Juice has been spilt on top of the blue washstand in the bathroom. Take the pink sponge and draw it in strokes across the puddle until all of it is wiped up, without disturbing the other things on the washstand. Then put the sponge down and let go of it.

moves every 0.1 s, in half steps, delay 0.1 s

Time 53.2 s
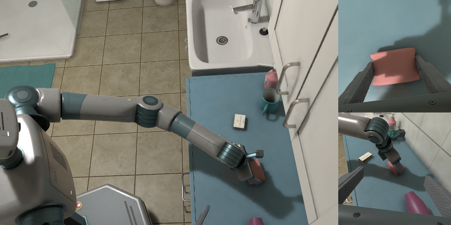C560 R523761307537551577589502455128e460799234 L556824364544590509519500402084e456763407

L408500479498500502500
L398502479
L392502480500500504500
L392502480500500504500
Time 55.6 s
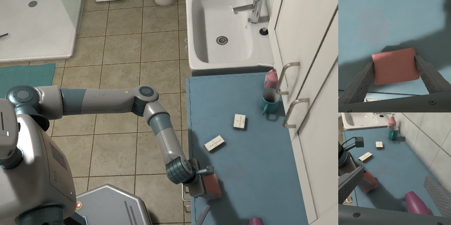C560 R523761307537551577589502455128e460799234 L513821348541591508519500402084e451770420

L487524491
L492514497
hold
hold
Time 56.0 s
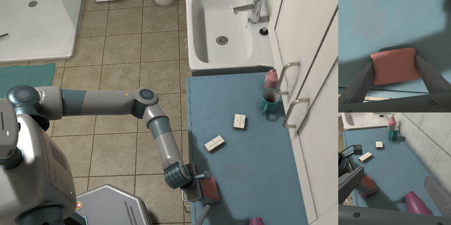C560 R523761307537551577589502455128e460799234 L511824347541591508519500402084e450771419

hold
hold
L498500500500500500540
L498498500500500500540
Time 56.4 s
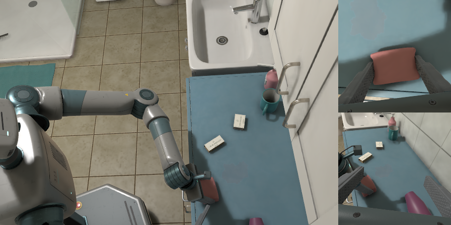C560 R523761307537551577589502455128e460799234 L511824347541591508519500402096e450771419

L498498500500500500532
hold
L492486501
L484468499
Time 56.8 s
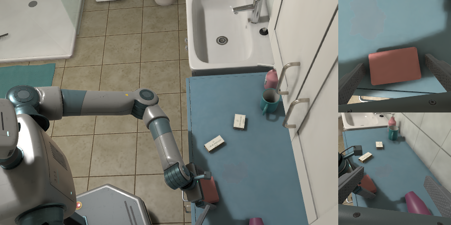C560 R523761307537551577589502455128e460799234 L511824347541591508519500402128e450771419

L474442496e515462509
L461414493e527430512
L451394492e535398515
L445384490e537378513
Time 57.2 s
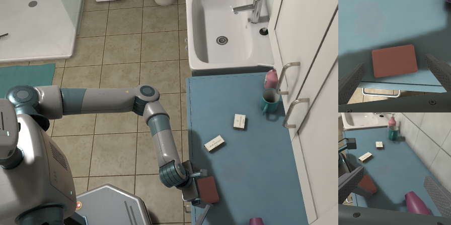C560 R523761307537551577589502455128e460799234 L506813346541591508519500402128e453763421

L449394492e531380512
L458414495e523400508
L470442498e514426505
Le508456501
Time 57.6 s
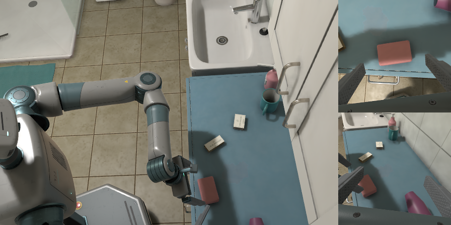C560 R523761307537551577589502455128e460799234 L500798345541591508519500402128e458746422

hold
L494494500
hold
hold
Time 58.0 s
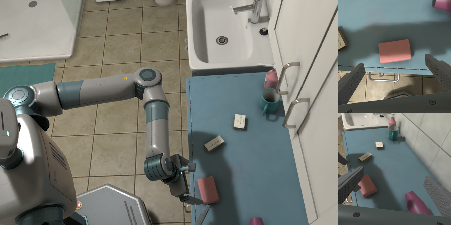C560 R523761307537551577589502455128e460799234 L499797345541591508519500402128e458743423

hold
hold
hold
hold
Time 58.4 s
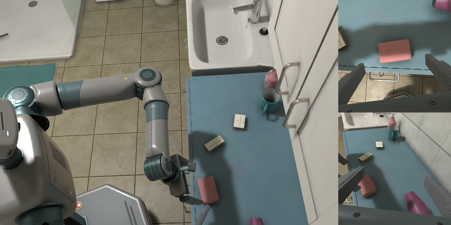C560 R523761307537551577589502455128e460799234 L499797345541591508519500402128e458743422

hold
hold
hold
hold
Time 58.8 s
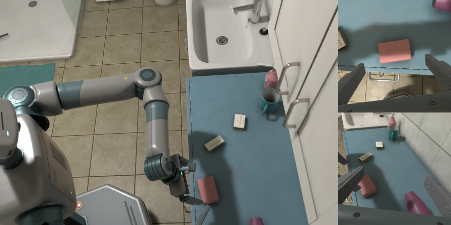C560 R523761307537551577589502455128e460799234 L499797345541591508519500402128e458743422

hold
hold
hold
hold
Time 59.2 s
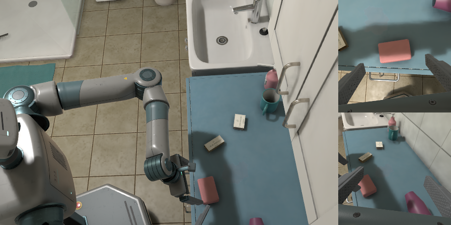C560 R523761307537551577589502455128e460799234 L499797345541591508519500402128e458743422

hold
hold
hold
hold
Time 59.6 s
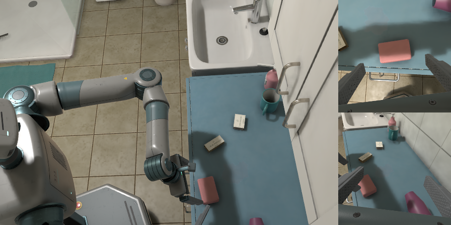C560 R523761307537551577589502455128e460799234 L499797345541591508519500402128e458743422

done
